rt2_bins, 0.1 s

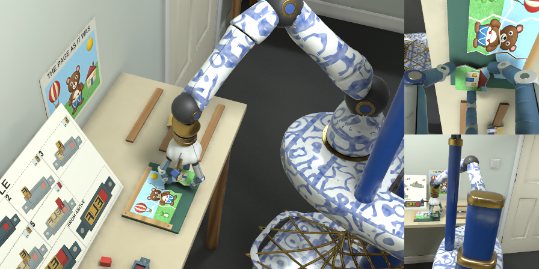R 354 377 41, 0 1 -100, 100 -7 0, 58, tips 0 -38 146, 33 18 146, -31 18 147. Camera -217 1093 1164, 41 -56 -72, -78 -63 5

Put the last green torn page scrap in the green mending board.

0 128 128 125 128 128 128 178 128 128 128 128 128 128 128 128 128
